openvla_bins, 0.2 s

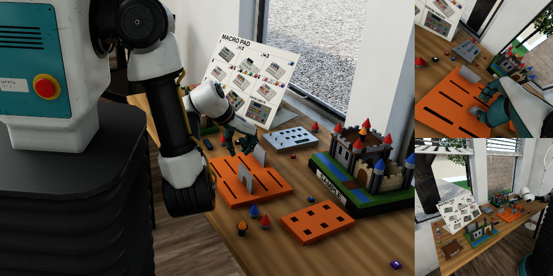R 93 38 1162, -1 87 50, 93 -18 32, 23, tips 15 28 125, 24 65 125, 7 66 125, -10 40 66, -21 39 59. Base. Camera 728, 0 -87 -50

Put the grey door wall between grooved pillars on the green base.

128 128 128 128 128 128 61 128 128 128 128 128 128 128 128 128 128 128 128 128 128 128 112 115 128
